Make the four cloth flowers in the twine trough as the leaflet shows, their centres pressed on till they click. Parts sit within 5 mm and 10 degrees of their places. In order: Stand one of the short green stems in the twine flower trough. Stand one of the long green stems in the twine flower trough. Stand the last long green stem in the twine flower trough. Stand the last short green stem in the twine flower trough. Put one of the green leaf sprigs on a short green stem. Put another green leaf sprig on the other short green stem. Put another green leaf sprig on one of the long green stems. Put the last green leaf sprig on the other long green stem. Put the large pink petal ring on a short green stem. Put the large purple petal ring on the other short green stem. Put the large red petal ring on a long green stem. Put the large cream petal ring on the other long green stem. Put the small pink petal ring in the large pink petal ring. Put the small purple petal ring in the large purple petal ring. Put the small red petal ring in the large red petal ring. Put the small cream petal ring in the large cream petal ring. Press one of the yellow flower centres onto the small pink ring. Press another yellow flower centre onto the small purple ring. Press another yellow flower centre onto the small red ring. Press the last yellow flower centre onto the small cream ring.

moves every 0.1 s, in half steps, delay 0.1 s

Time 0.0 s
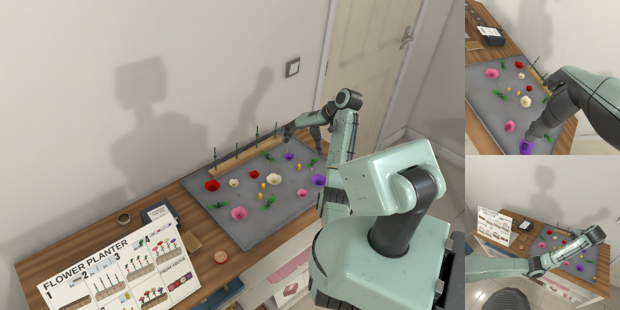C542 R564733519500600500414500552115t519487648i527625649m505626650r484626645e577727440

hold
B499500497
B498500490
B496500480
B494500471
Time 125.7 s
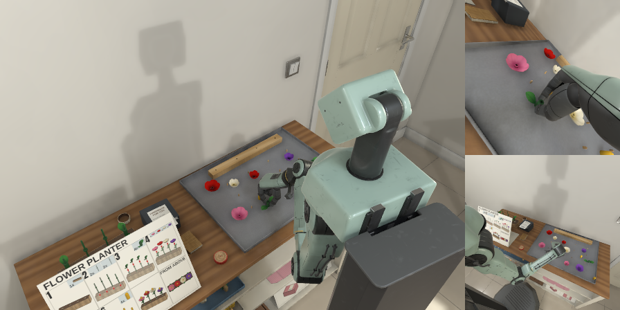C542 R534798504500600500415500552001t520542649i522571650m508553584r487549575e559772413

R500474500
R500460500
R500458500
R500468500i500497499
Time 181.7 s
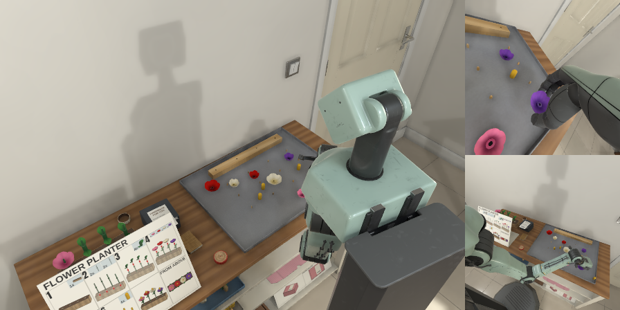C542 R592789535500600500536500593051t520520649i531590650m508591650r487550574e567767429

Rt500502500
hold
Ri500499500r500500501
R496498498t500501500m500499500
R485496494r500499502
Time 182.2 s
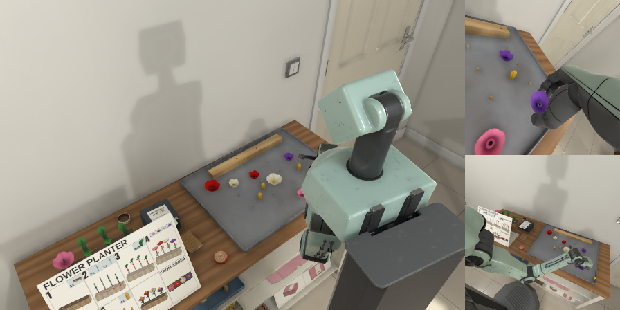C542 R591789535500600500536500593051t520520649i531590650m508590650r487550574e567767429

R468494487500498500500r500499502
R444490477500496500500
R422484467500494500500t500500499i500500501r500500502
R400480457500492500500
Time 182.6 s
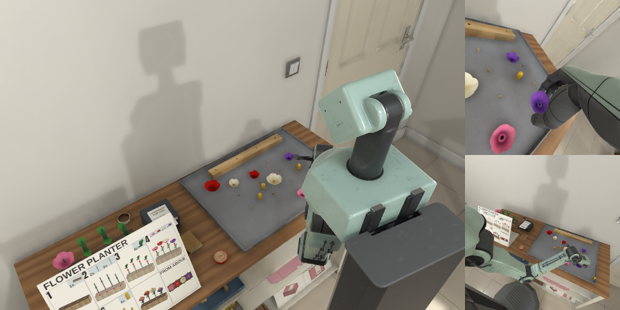C542 R585788532500600500535500594051t520520649i531590650m508590650r487549576e564768426

R388476450500492500500m500501500
R382476449497490501500t500500501r500500501
R382476449497488501500i500500499
R382476449499486502500t500501500i500499499m500499500
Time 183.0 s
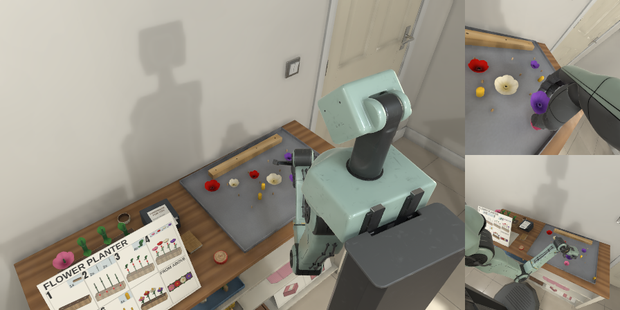C542 R561783522500600501529499596052t520519648i531590651m508591650r487549578e557771418

R382476449499484502500t500502500
R382478449497484501500t500503500i500498500m500498500
R382476449497482501500t500504500m500498500r500500499
R381476451496482503500t500503500r500500498
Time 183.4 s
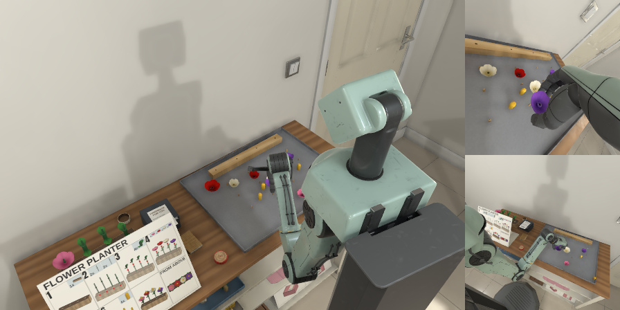C542 R532777509501600501517499599051t520520649i531590650m508590650r487549578e550772413

R381476451498482504500t500502500
R381476451499482502500
R382474449499482502500t500501500
R382476449497480501500i499500500m500499500r500500501
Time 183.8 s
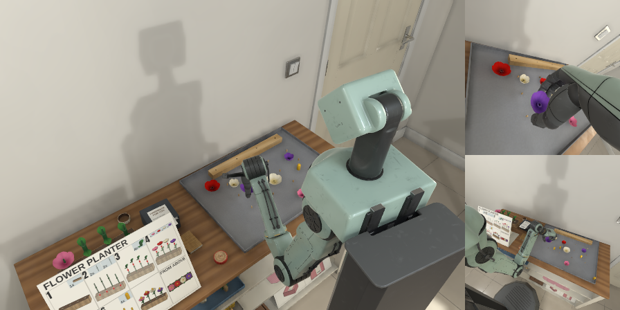C542 R506771498500600501504499600051t520520649i531589650m508590650r487549576e542771413

R379476450497480501500
R379476450499480502500
R382474449499482502500r500500501
R382474449499482502500
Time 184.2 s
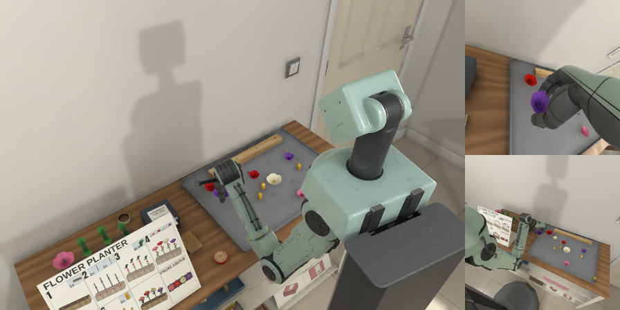C542 R481766487501600501489499599051t520520649i530590650m508590650r487549577e531768414

R380476448499482502500
R381476451499482502500
R381474451499484502500
R382474449499484502500t499501500r500500501
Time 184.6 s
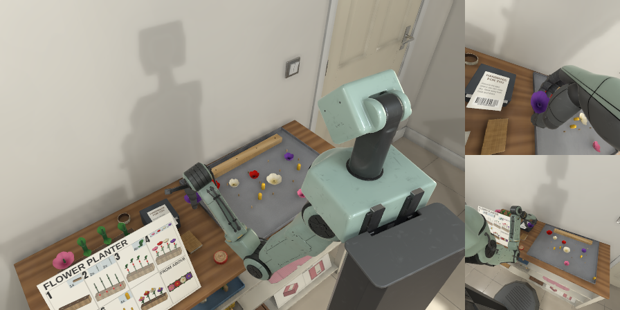C542 R458762477501600501478499598051t520520649i530590650m508590650r487549578e520764415

R382476449499484502500
R384476450499486502500
R382474449499488502500t500501500
R382474449499490502500
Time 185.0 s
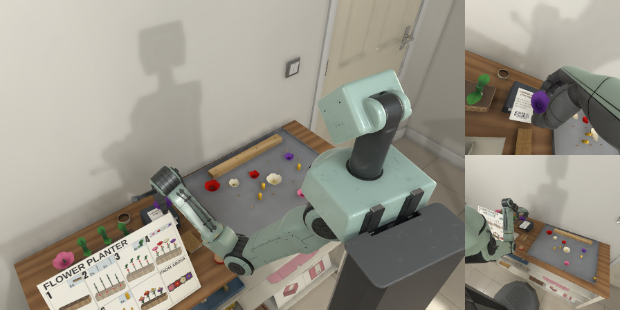C542 R429756465501600500466500594051t519520649i530590650m508590650r487549579e500754413

R389476453499490502500
R406480460501492503500
R426484469
R451488480499496502500t501501500
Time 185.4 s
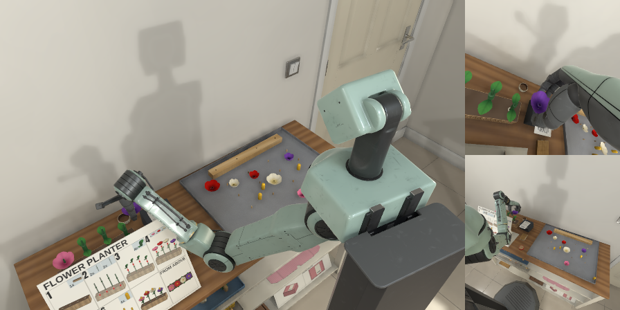C542 R406751455501600500461500592051t519520649i530590650m508590650r487549579e487744409

R474492490
R489498499
R497500501501500503500
hold
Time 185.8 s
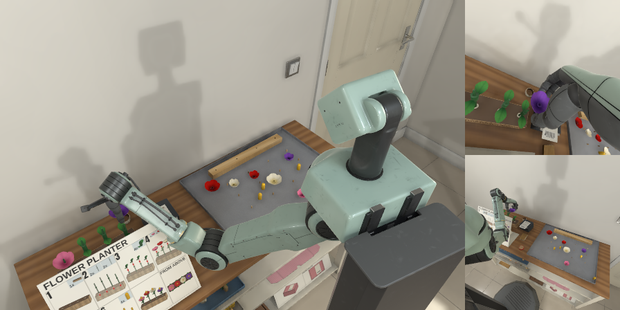C542 R401750453501600500459500591051t520520649i530590650m508590650r487549579e485742409

hold
R500510500
R501522498499500502500
R501534498t500501500
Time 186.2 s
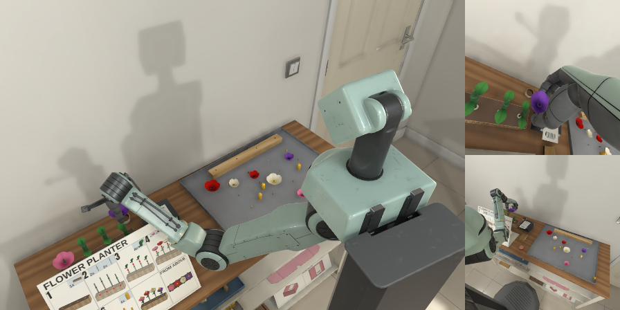C542 R401751452500600500459500591051t520520649i530590650m508590650r487549579e486743409

R499540497
R500538496
R500534496
R501524498
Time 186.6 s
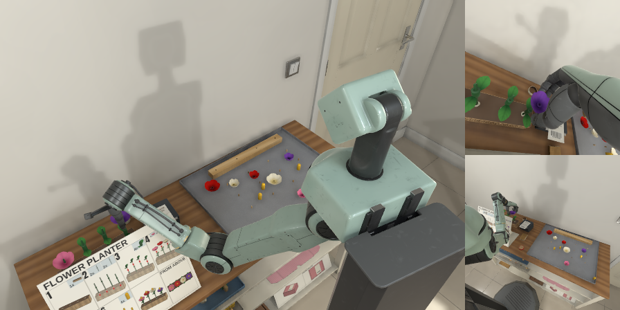C542 R401759452500600500459500591051t520520649i530590650m508590650r487549579e489746408

R502516501
R502512505
R502510505
R502510505
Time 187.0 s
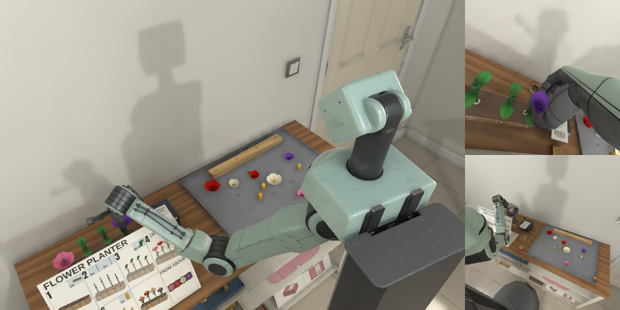C542 R401763452500600500459500591051t520520649i530590650m508590650r487549579e490748408

R501508503
R499504502
hold
hold
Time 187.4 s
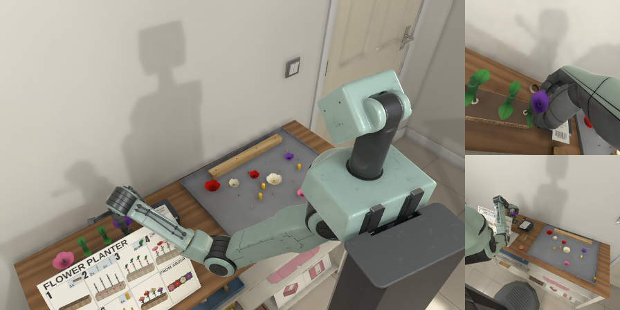C542 R401765453500600500459500591051t520520649i530590650m508590650r487549579e491748408

hold
R500506500
R500512500
R501516498
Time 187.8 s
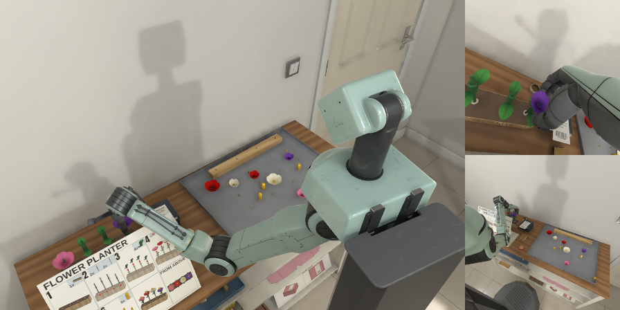C542 R401766453500600500459500591051t520520649i530590650m508590650r487549579e491748408

R501518498
R500516500
R500512500
R500506500
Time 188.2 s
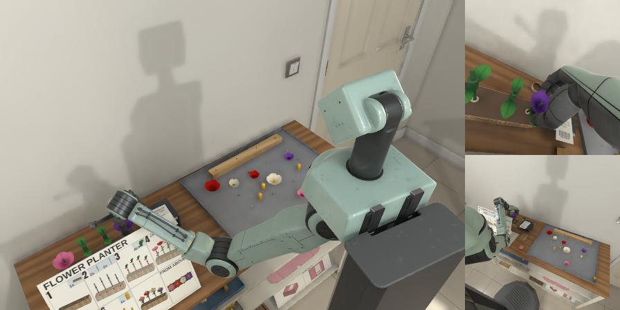C542 R401769453500600500459500591051t520520649i530590650m508590650r487549579e492749407

R500502500
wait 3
Rt501500500
Rt500499500i500501500m500501500
hold
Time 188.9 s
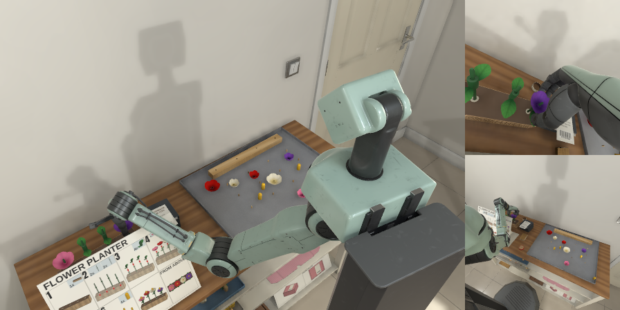C542 R401769453499600500459500591051t520519649i530590650m508590650r487549579e492749407

Rt500498500i500502500m500502500
Ri500502500m500502500
Rt500495500i500505500m500505500
Rt500493500i500509500m500509500
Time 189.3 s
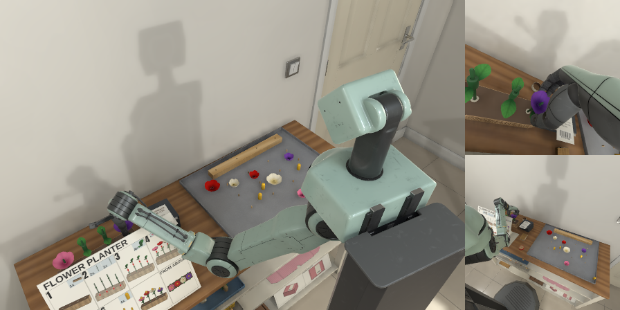C542 R401769453499600500459500591056t520517649i530592650m508592650r487549579e492749407

Rt500491500i500511500m500511500r500500501
Rt500494500
hold
Rm500501500
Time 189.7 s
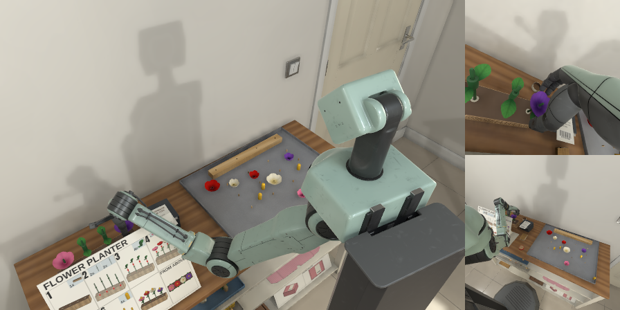C542 R401769453499600500459500591076t520509649i530603650m508604650r487549579e492749407

hold
hold
R500490500t500499500i500501500m500501500
R504476502
R513464509
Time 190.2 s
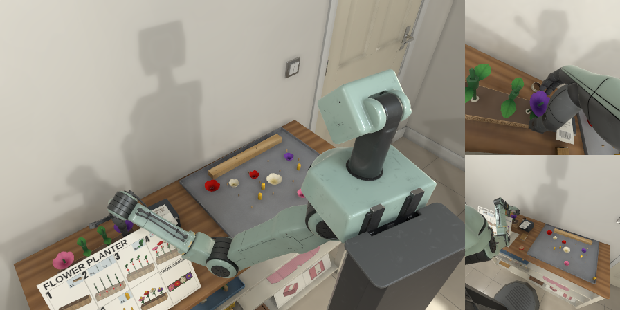C542 R401769453499600500459500591077t520508649i530604650m508604650r487549580e492749407

R530460521
R558478543500496500500
R584502564500494500500
R597516573498492499500
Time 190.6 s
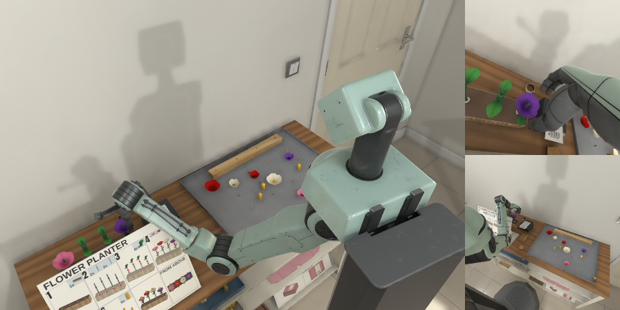C542 R408762458499600500458499591078t520507649i530604650m508605650r487549580e494750410

R598518574498490499500
R598520574501488498500
R596522575501488498500
R592522578500488500500
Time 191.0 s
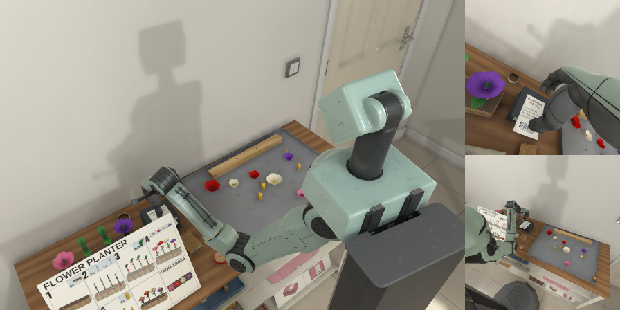C542 R429766474499600500451500587078t520507649i530604650m508605650r487549580e509759416

R591524579500486500500
R586528585501486498500
R581530590501488498500
R571532596500488500500
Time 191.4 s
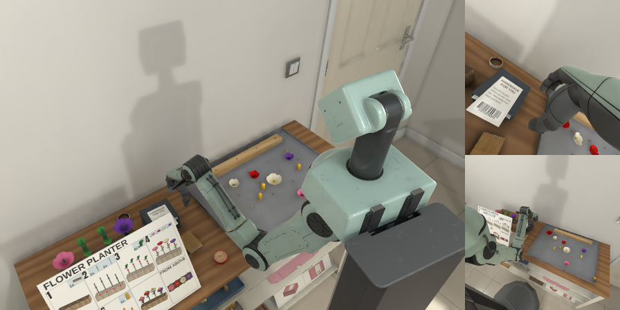C542 R449771492500600500442500582078t520507649i530604650m508605650r487549580e522763422

R565538597500488500500
R567536594500490500500
R574532586503492499500
R568526571503494499500
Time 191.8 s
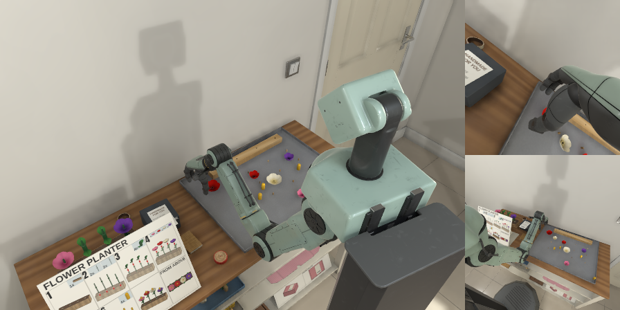C542 R466780515500600499434501575078t520507649i530604650m508605650r487549580e532762433

R557522554500496500500
R539514537
R523508521
R510504510
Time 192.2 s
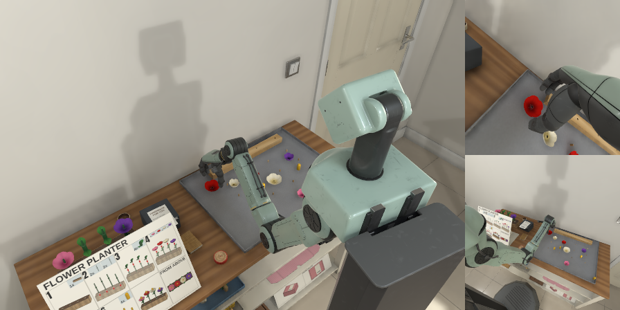C542 R477784526500600499432501574078t520507649i530604650m508605650r487549580e536761436

hold
hold
hold
R496508500
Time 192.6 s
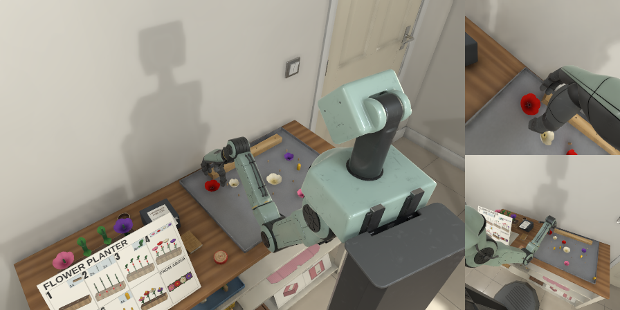C542 R478784527500600499432501574078t520507649i530604650m508605650r487549580e536761437

R490518501
R485534503502498501500
R481546506
R487548502
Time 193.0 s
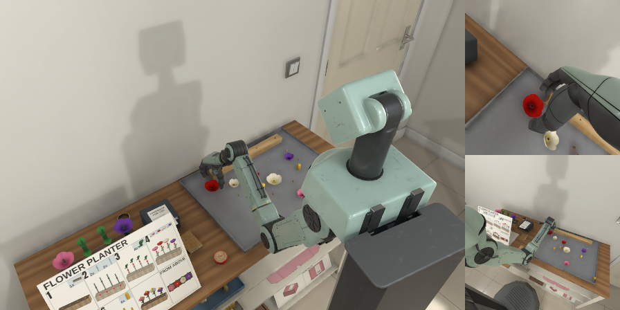C542 R476790527500600500432500573078t520507649i530604650m508605650r487549580e535761436

R496542500
R498532499
R498522499
R500512500
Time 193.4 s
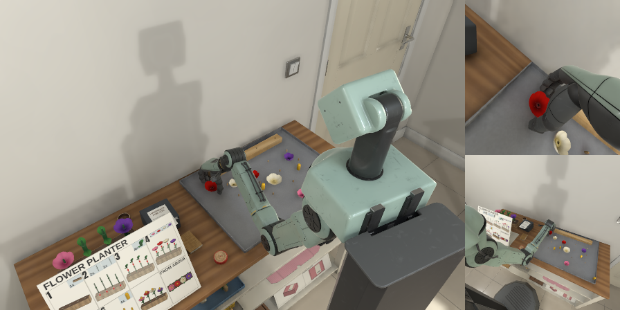C542 R474798527500600500432500573078t520507649i530604650m508605650r487549580e536762434

hold
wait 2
Rt500502500i500497500m500496500
Rt500506500i500493500m500493500
Rt500509500i500490500m500490500
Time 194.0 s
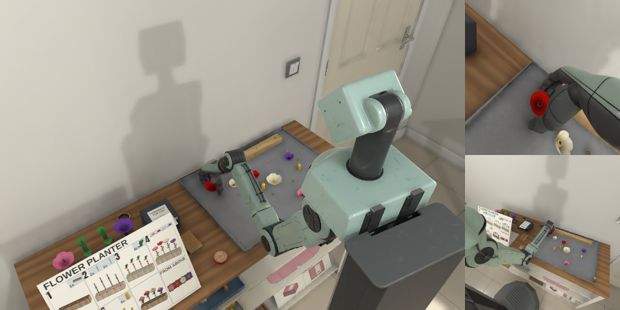C542 R474799527500600500432500573075t520508649i530603650m508603650r487549580e536762434

Rt499510500i500490500m500495500
Rt499508500i500495500m500494500
Rt500503500i500497500
Rt500498500i500499500m500499500
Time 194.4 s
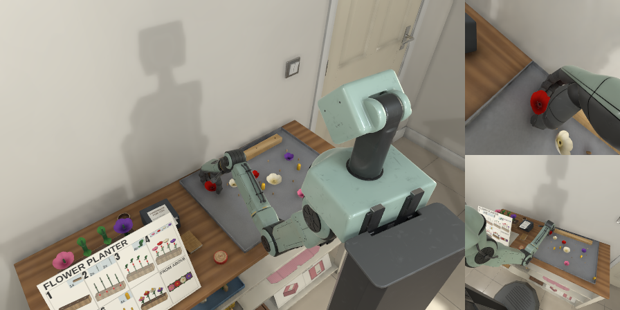C542 R474799527500600500432500573057t519518649i530593650m508595650r487549580e536762434

Rt501501499i500497499m500500499r500500498
Ri500498500r500500496
Rt500504500i500497500m500498500
Rm500498500r500500497
